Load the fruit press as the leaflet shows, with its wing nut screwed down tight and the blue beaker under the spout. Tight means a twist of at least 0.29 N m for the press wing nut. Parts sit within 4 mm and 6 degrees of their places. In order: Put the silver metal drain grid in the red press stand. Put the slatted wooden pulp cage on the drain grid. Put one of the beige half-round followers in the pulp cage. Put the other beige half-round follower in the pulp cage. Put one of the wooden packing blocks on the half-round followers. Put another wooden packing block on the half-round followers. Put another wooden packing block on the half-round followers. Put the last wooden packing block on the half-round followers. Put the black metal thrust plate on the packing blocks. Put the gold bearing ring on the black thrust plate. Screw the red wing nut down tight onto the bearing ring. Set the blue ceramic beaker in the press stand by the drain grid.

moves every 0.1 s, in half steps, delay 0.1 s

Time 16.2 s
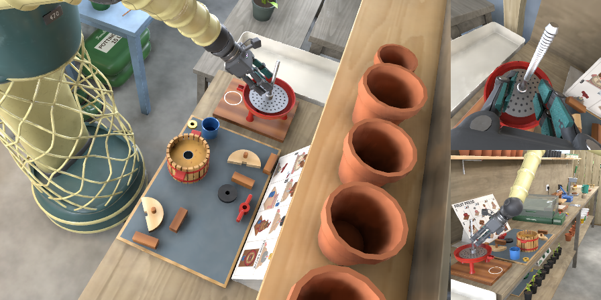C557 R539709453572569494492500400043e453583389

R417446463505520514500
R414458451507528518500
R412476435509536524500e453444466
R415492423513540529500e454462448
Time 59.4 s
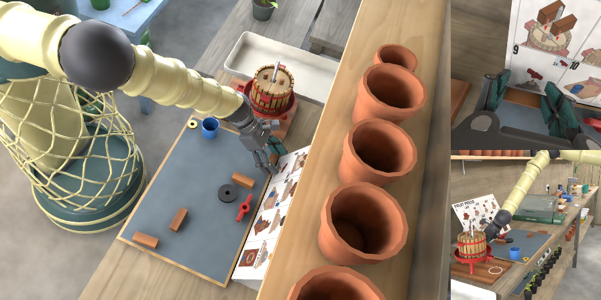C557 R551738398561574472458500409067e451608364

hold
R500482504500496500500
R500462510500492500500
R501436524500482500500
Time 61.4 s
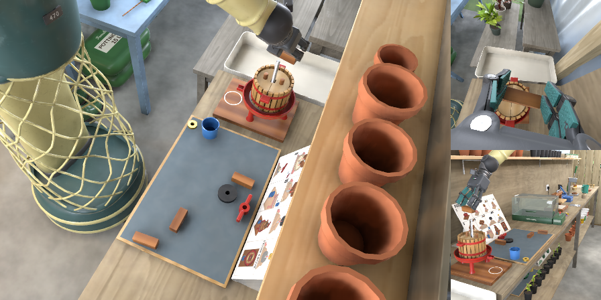C557 R551670453534574558586500449067e439556396

R501524538500484500500e524530509
R499510518500494500500e512516502
Re504506500
R500498500
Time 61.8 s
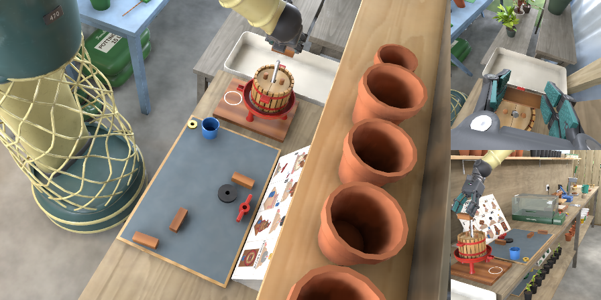C557 R552675462525574562593500462067e444562399

hold
hold
hold
hold
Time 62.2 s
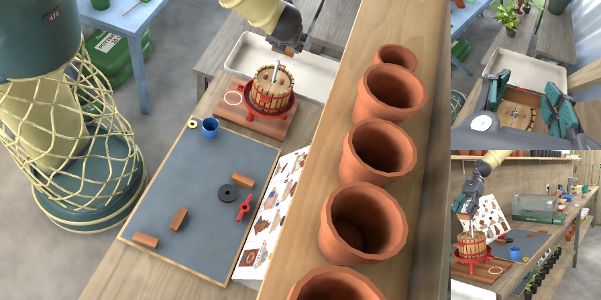C557 R552675462525574562593500462067e444562399

hold
hold
R498518500500498500500
R498536498
R498552496
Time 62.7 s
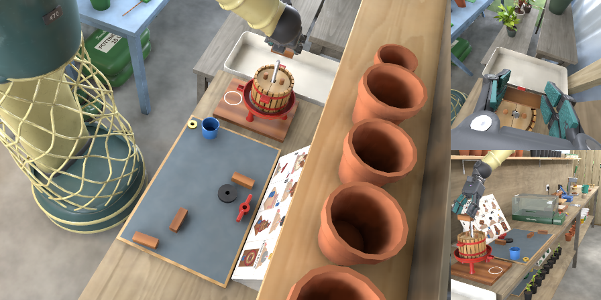C557 R551678462524574562593500463067e445563398

R498562496
R496566496
R496562496498500500500
R496548498
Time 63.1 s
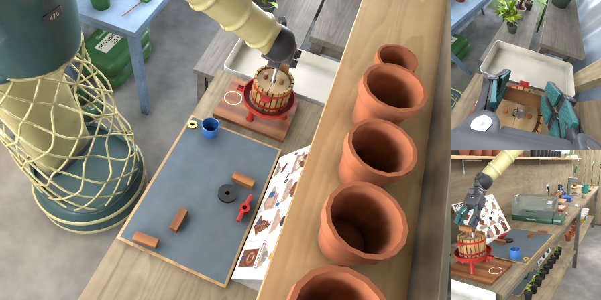C557 R551691461524574563593501463067e449571396

R498532500
R498522500
R498520500
R500512500
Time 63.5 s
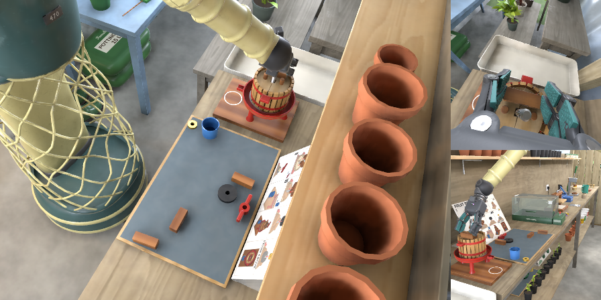C557 R551698461524574562593500463067e451576395

hold
hold
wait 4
R500500500500500502519
hold
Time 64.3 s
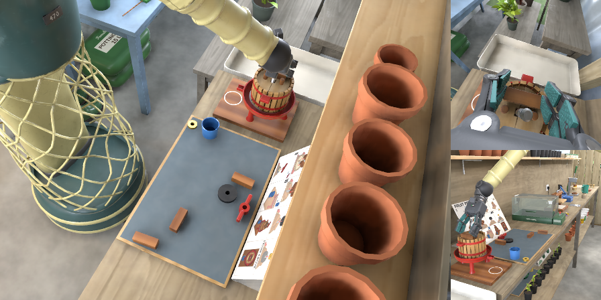C557 R551699461524574562593500463067e452577395

R500502500500500500500
hold
hold
hold
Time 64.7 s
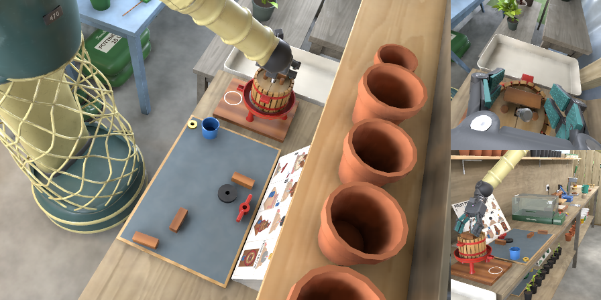C557 R551699461524575562593501463086e452578395

R500498502
hold
hold
hold
R494488488
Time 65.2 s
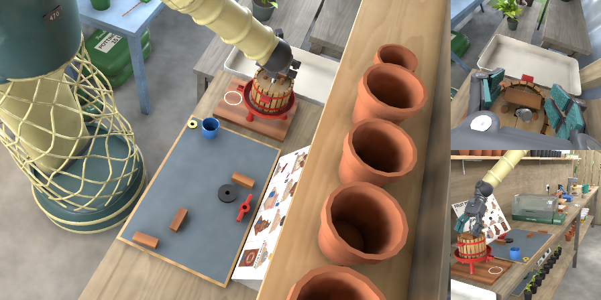C557 R551699461524575562593501463086e452577395

R489478470
R482478441
R473490417e476476459
R470508401500502500500
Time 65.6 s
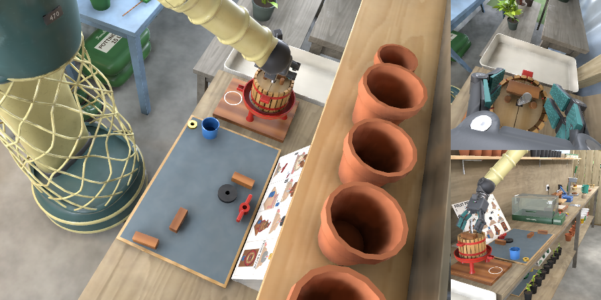C557 R549696454524575562593501463086e449574391

R470526395e482496451
R470540393500502500500e488506456
R470546395498502502500e486516445
R472550397498504502500e484526435
